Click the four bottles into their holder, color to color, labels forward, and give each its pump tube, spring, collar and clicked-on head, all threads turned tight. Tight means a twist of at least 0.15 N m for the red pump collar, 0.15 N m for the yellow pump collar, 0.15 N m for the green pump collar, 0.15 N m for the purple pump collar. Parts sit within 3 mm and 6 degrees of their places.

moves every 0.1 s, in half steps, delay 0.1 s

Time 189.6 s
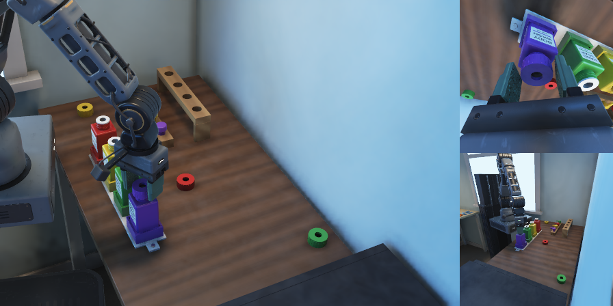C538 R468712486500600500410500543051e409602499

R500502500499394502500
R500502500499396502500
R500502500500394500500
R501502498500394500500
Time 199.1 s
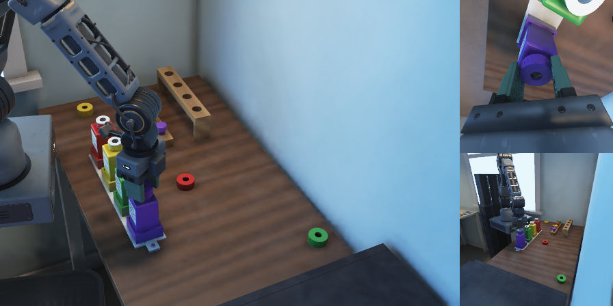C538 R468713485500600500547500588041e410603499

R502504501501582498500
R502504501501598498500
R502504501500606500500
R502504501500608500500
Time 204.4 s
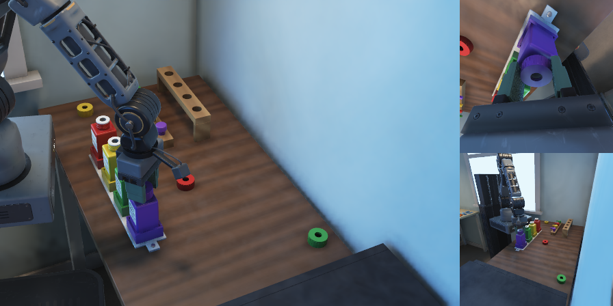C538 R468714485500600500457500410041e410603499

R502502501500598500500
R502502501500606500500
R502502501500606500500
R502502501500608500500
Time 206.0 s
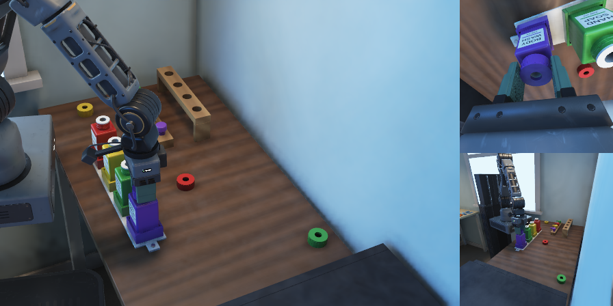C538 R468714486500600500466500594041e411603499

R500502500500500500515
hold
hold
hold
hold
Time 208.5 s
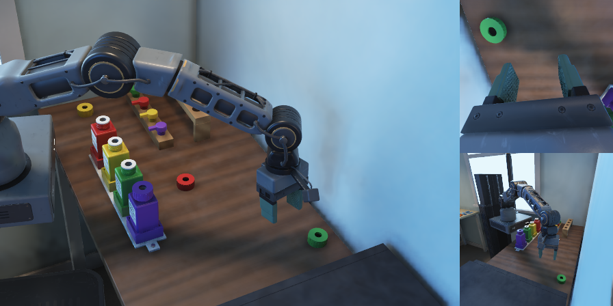C538 R542722481508599490426499432060e456645496

R528554497498460496500
R514542499500474497500
R506532499500486497500
R500518500500492497500
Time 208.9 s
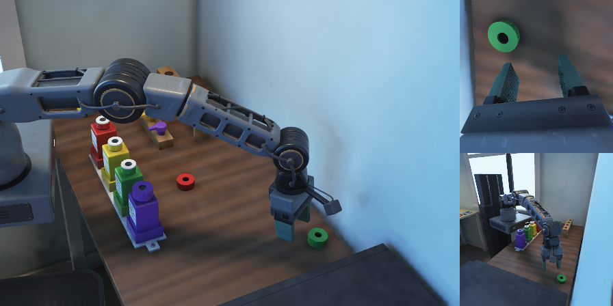C538 R547732480513599492448500415060e460658495

hold
hold
hold
B501500500
B510500500
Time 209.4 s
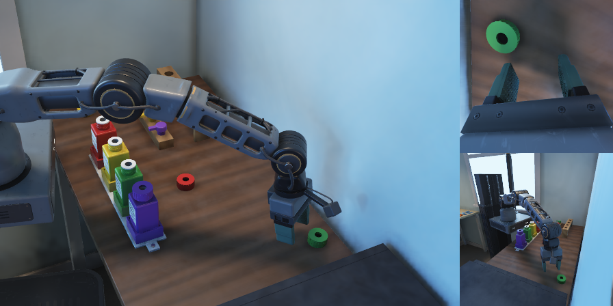C538 R547734481514599492450500413060e460658495

B524500500
B535500500
B535500500
B524500499
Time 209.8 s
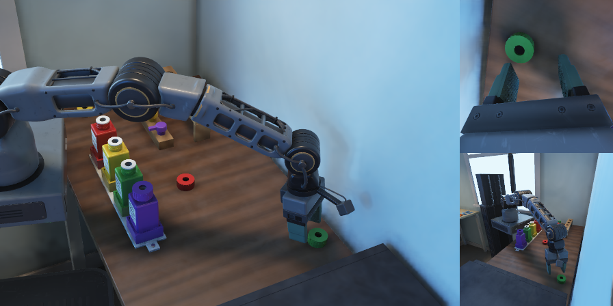C538 R556734482514599492450500414060e469658497

R498500499
hold
hold
hold
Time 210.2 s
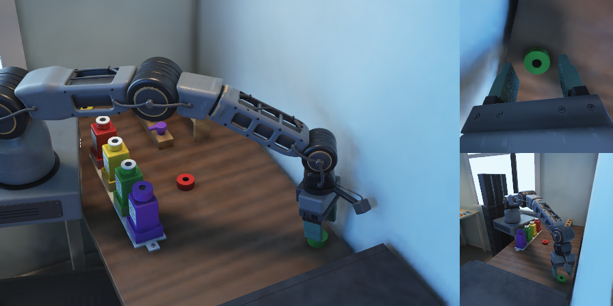C538 R562733483514599492450500414060e475658498

hold
hold
R500514500
R500526503
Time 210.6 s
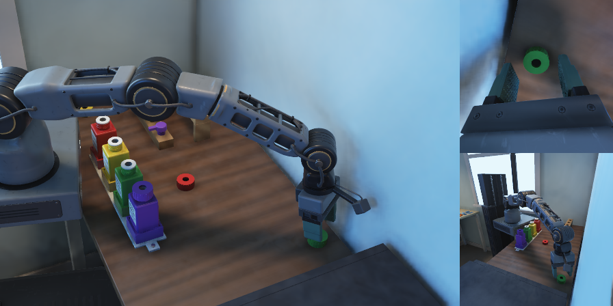C538 R562734483514599492450500414060e475658498

R500530503
R499532502
R500528500
R501520498
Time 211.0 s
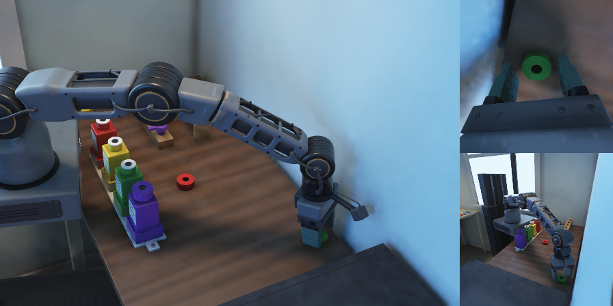C538 R562739484514599492450500414060e475662498

R500512500
R500506500
hold
R500502500500500500477
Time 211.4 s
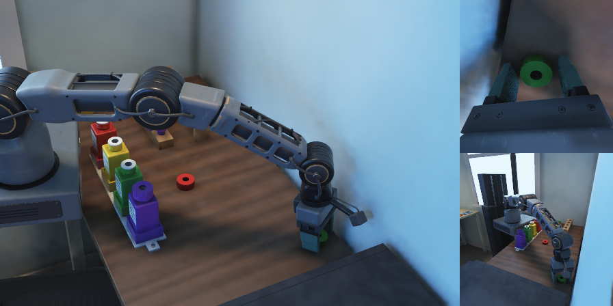C538 R562742484514599492450500414060e476664498

hold
hold
hold
hold
hold
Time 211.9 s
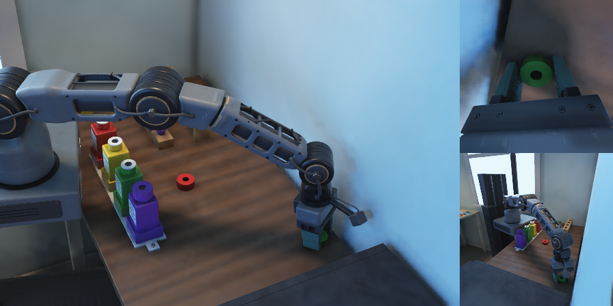C538 R562742484514599492450500414043e476663498

hold
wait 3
R500486500
R497466500500494500500
R485446506500474500500
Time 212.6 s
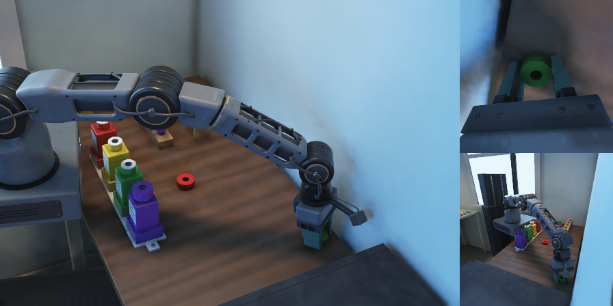C538 R562741484514599492450500414041e476663498

R469434513500452500500
R448430519500438500500
R428438524499432502500
R416448529499430502500
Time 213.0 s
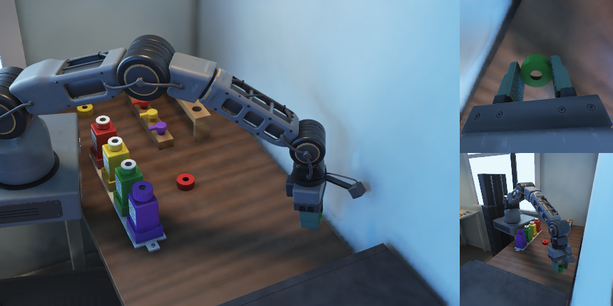C538 R555727486516599497479500402041e470644498

R411458532500432503500
R408466533500430503500
R405470533502430501500
R405472533502430501500
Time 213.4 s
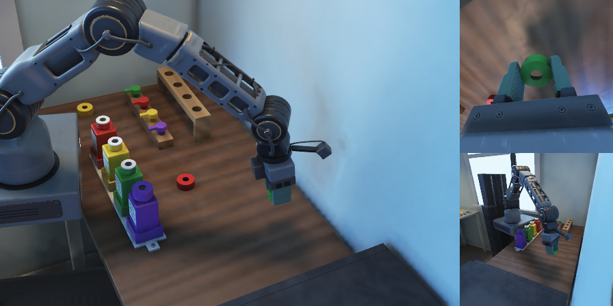C538 R536716492516599505532499405041e456623500

R405472533499430502500
R405474533499430502500
R402472533500430503500
R404472532500432503500
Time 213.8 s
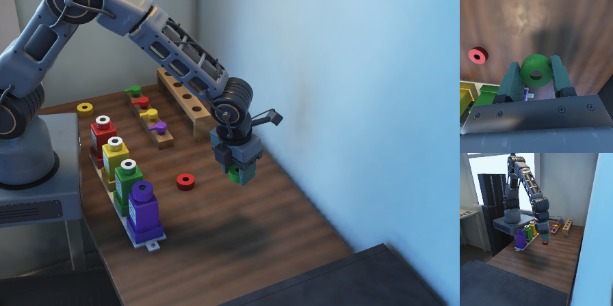C538 R514709499511599512576499435041e441610502

R406472531499430502500
R406474531500430500500
R408474530500434503500
R427482522500448503500
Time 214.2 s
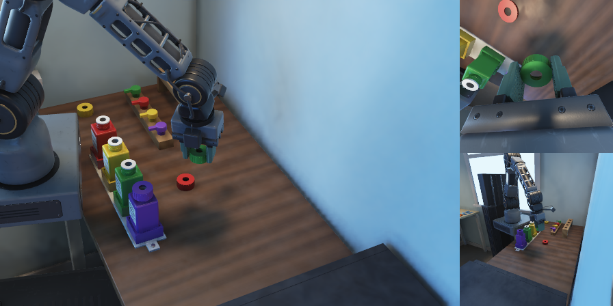C538 R493703506504599515598499483041e424602505

R446494518500460503500
R467506512500474500500
R482514506500486500500
R493512502
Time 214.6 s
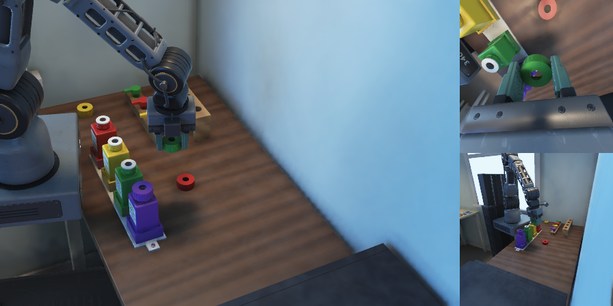C538 R480700510499599515599499514041e414600507

R499506502500498500500
hold
hold
hold
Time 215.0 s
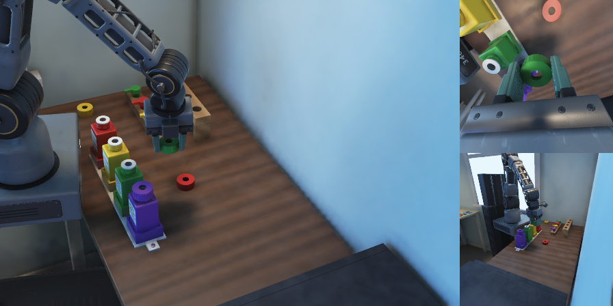C538 R479702510498599515599499517041e414600507

hold
B496500500
B483500500
B468500500
B458500500
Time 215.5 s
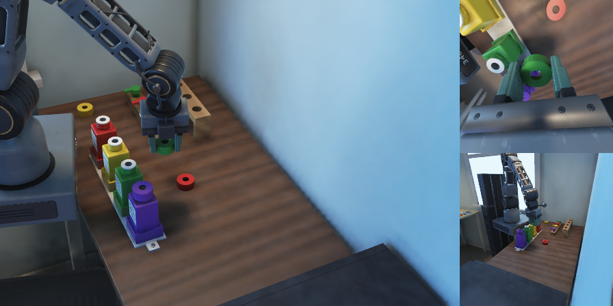C538 R475702510498599515599500517041e411600506

B457500500
B464500499
B479500499
hold
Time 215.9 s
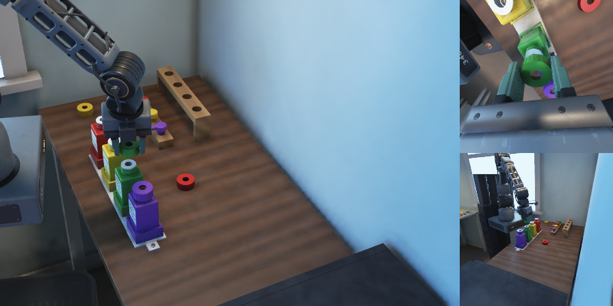C538 R457701506498599515599499517041e394600503

hold
hold
hold
R500512500
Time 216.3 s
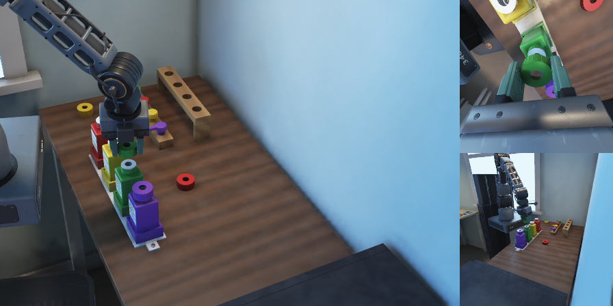C538 R457701506498599515599499517041e392600502

R500522500
R498524499
R500524500
R500524500
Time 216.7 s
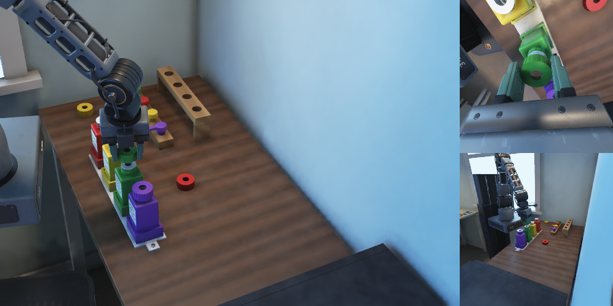C538 R457705505498599515599499517041e395600502

R500522500
R500516500
R500510500
R500508500
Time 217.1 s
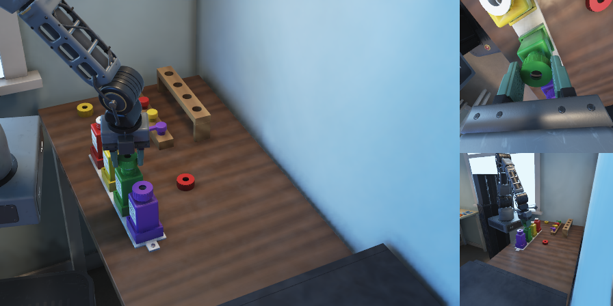C538 R457709506498599515599499517041e398601502

R500506500
R500506500
R500508500
R500508500
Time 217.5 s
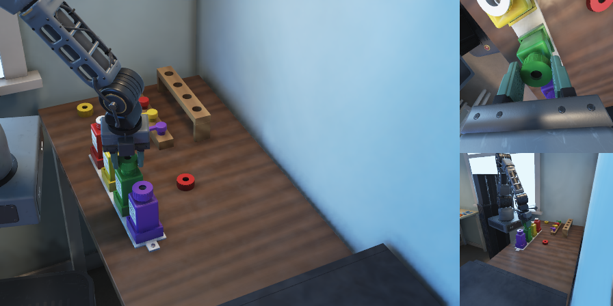C538 R457710506498599515599499517041e399601502

R500506500
hold
hold
R500502500500500500515
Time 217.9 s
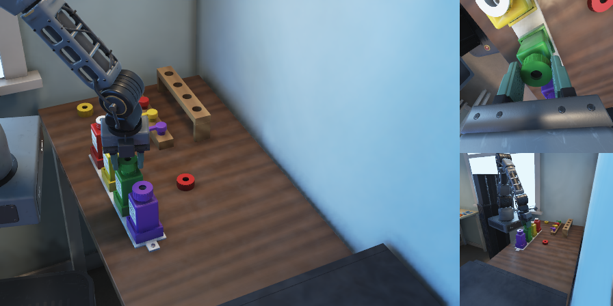C538 R457711506498599515599500517041e399601502

hold
hold
hold
hold
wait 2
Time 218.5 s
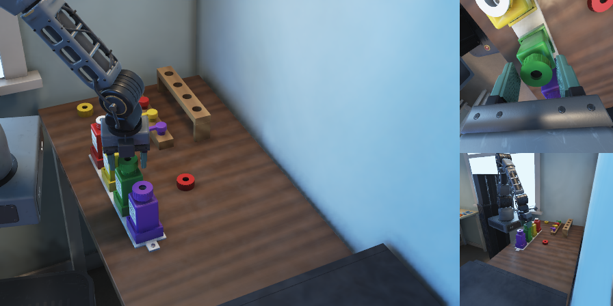C538 R457711506498599515599500517056e399601502

hold
R500502500496500499500
R501504498491500498500
R500504500487500497500
R500504500481500497500
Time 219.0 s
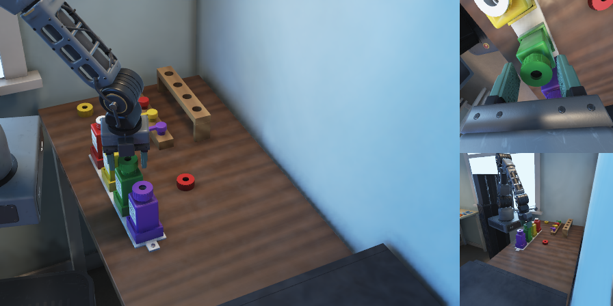C538 R457711506499599512599499517056e399601502

R500504500484500497500
R503504500488500498500
hold
R500502500
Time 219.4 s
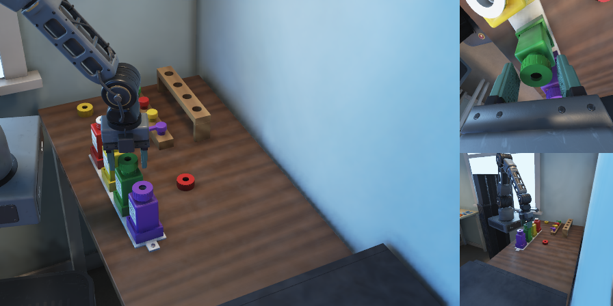C538 R458712505501600501599499517056e398601504

hold
R500502500500500500480
R500502500
hold
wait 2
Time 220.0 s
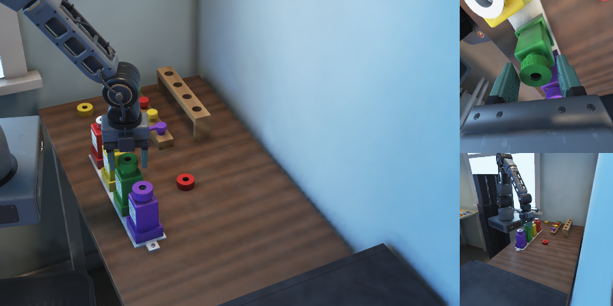C538 R458712505501600500599500517052e398601504

hold
hold
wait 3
R500502500500528500500
R500502500500558500500
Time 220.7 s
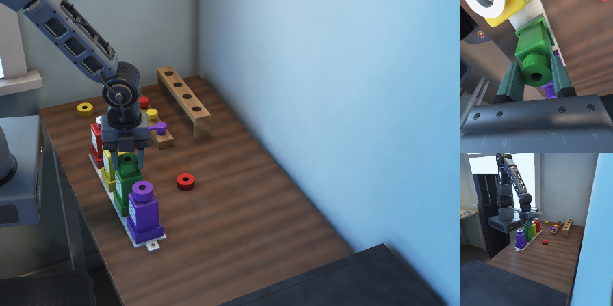C538 R457712505500600500599500517041e398601504

R500502500501582498500
R500504500501598498500
R500504500501604498500
R500504500501606498500
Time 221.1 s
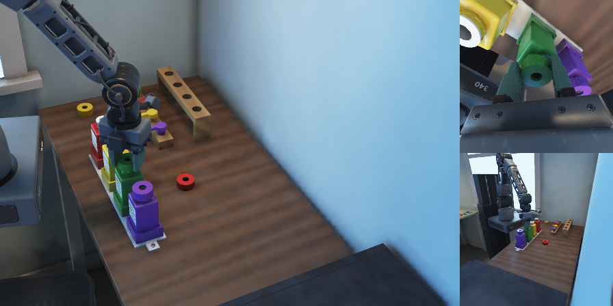C538 R457712505500600500591500460041e398601504

R500504500501608498500
R500504500500608500500
R500504500502606501500
R500504500503608500500
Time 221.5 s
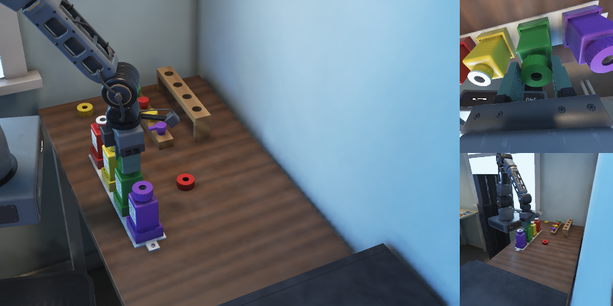C538 R457712505501600500533499406041e398601504

R500504500501608498500
R500504500503606500500
R500504500503606500500
R500502500503606500500
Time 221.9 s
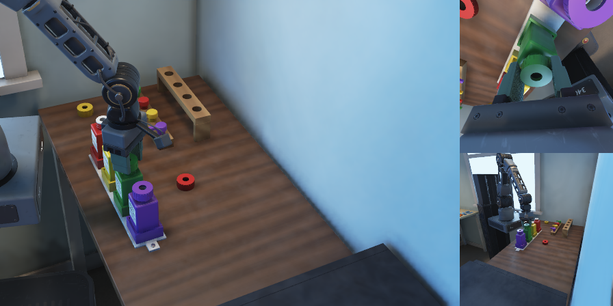C538 R457712505500600499454500411041e398601504

R501502498501608498500
R501502498501606498500
R501502498501606498500
R500502500501608498500
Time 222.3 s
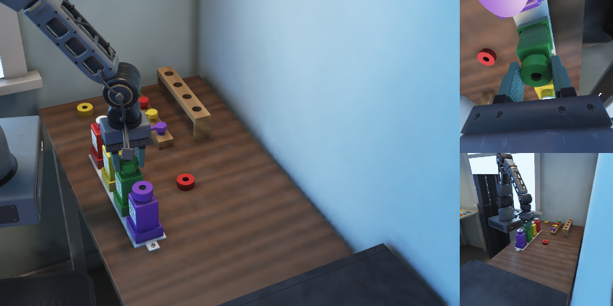C538 R457712506500600500404500473041e399601504

R500502500501606498500
R501502498501608498500
R501504498500606497500
R500502500500602497510
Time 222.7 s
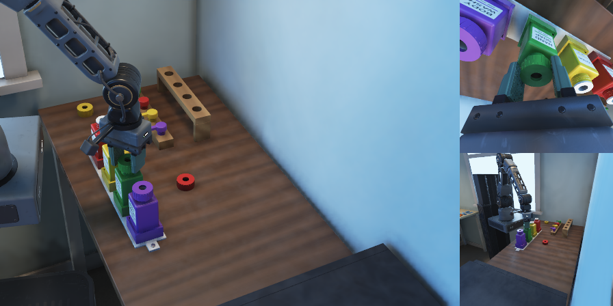C538 R457712506500600500421500561041e399601504

R500502500501588498500
R500502500500564500500
R500502500498512499500
R500504500498460499500
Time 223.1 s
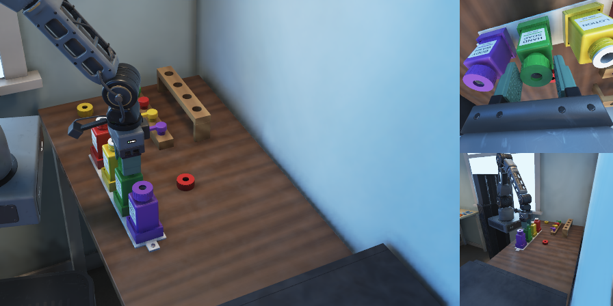C538 R457712505500600500464500593051e399601504

R500502500500422500500
R501502498500402500500
R501502498498396499500
R500502500498394499500
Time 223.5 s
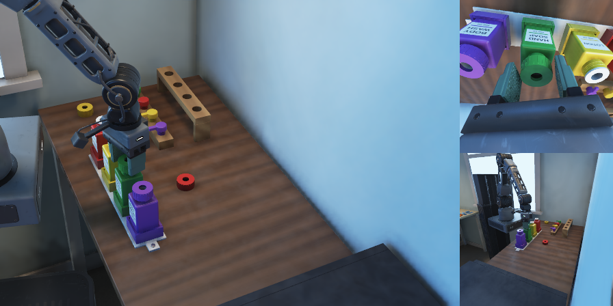C538 R457712505500600500423500564051e399601504

R499502502499396502500
R500502500499396502500
R500502500500394500500
R500502500500394500500
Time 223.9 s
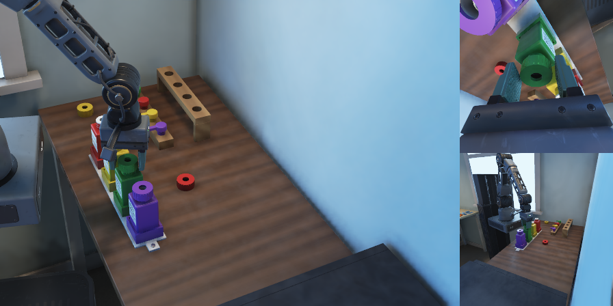C538 R457712505500600500401500489051e399601504

R500502500500394500500
R500504500498394499500
R500504500497396500500
R500502500499396502500
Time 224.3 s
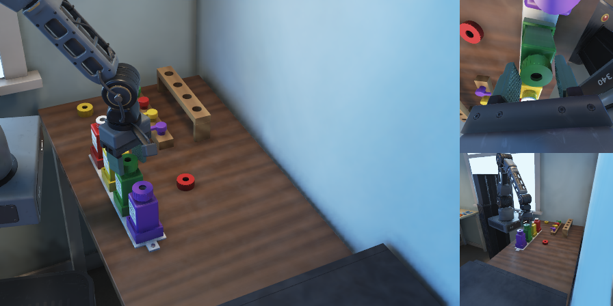C538 R457712505501600500440501420051e398601504

R503502500500394500500
R501502498500394500500
R500502500497396500500
R500502500498394499500
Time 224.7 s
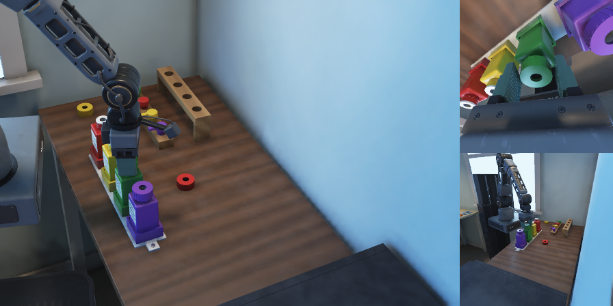C538 R457712505500600500516500401051e399601504

R500502500500394500500
R500502500499394502500
R500502500497394500500
R500502500500392500500
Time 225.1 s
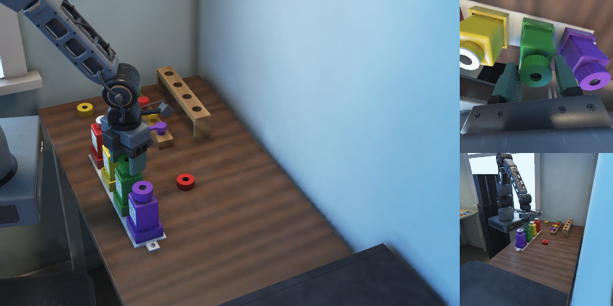C538 R458712505500600500582500443051e399601504

R500502500500394500500
R500502500498396499500
R500502500498396499500
R500502500499394502500
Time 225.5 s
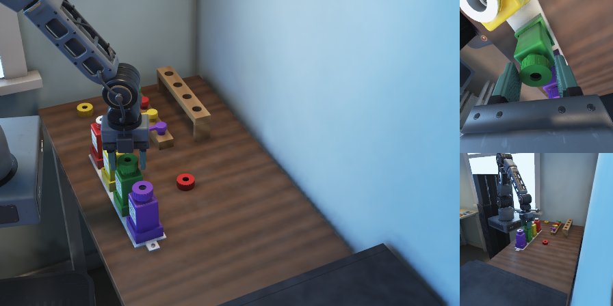C538 R457712505501600500598499520051e399601504

R500504500499392502500
R500502500500396500485
R500502500500414500500
R500502500498434499500
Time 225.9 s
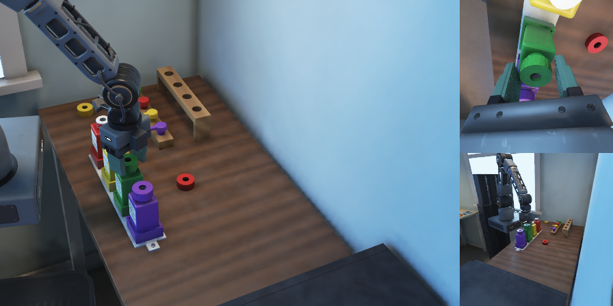C538 R457712506500600500553500585051e399601504

R500502500500462500500
R500502500500488500500
hold
hold
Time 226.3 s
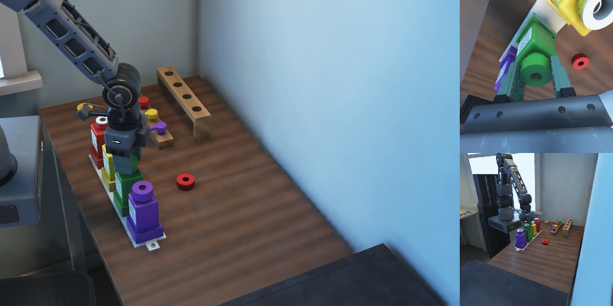C538 R457712505500600500524500597040e399601504

hold
hold
R500502500500526500500
R500502500500556500500
R500502500500582500500
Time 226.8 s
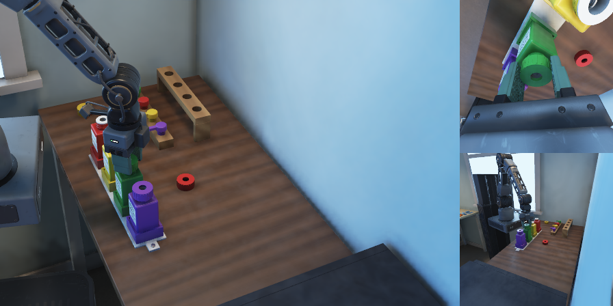C538 R457712505501600500538500593040e399601504

R500502500500598500500
R500502500503604500500
R500502500503606500500
R500502500500604500500
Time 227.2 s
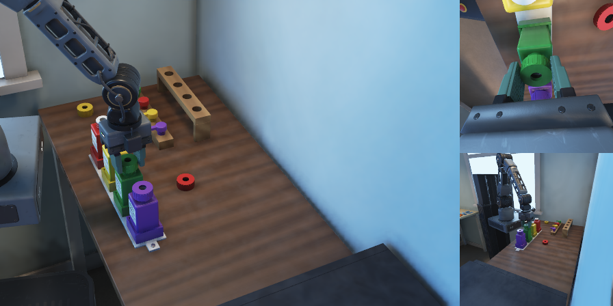C538 R457712505500600500590500543040e399601504

R500502500500604500500
R502502501501604498500
R502502501501604498500
R502502501501604498500
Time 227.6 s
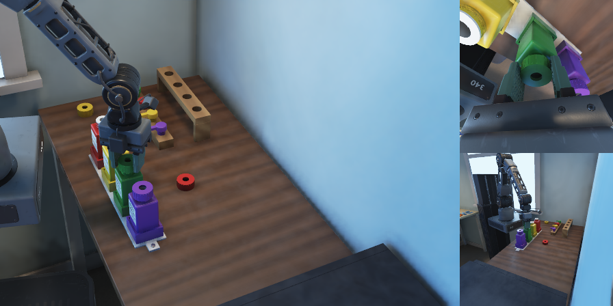C538 R457712505500600500594500465040e399601504

R502502501501606498500
R502502501501606498500
R502502501501604498500
R503502500501604498500
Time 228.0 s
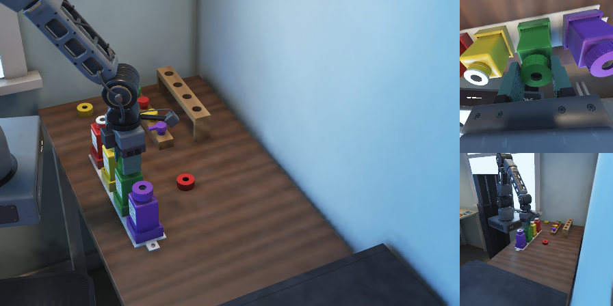C538 R457712505501600500538500408040e399601504

R503502500503604500500
R503502500503608500500
R503502500501606498500
R503502500501606498500
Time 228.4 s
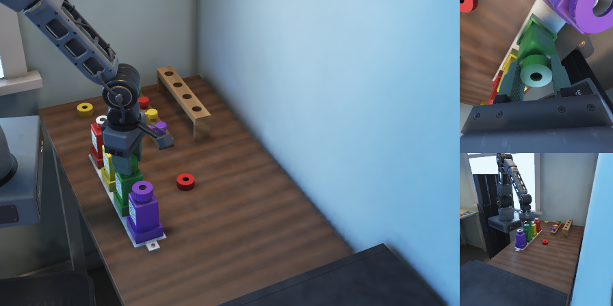C538 R457713506500600500460500408040e399601504

R501502498501604498500
R501502498501604498500
R501502498501606498500
R501502498501606498500
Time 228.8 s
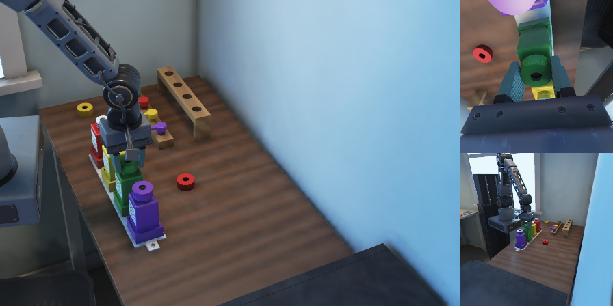C538 R457713506500600500406500465040e399601504

R501502498501606498500
R501502498501606498500
R501502498501606498500
R501502498501608498500
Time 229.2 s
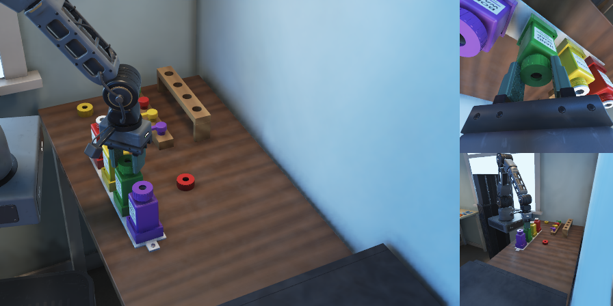C538 R457713506500600500410500544040e399601504

R501502498500602500511
R500502500500586500500
R500502500500562500500
R500502500500510500500
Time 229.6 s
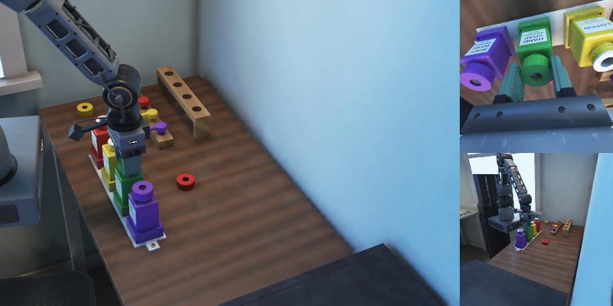C538 R457713506500600500460500592045e399601504

R500504500498458499500
R500502500498422499500
R500502500500402500500
R500502500499396502500
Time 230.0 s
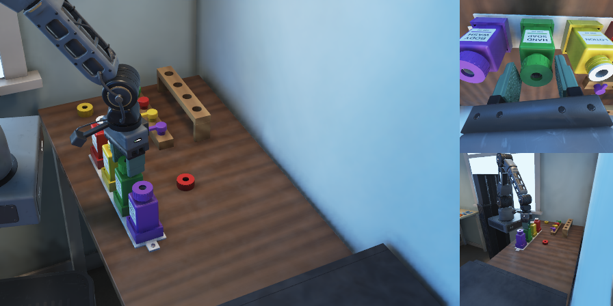C538 R457713506501600500430501571051e399601504

R500502500499396502500
R500502500500394500500
R498502499500394500500
R498502499498396499500
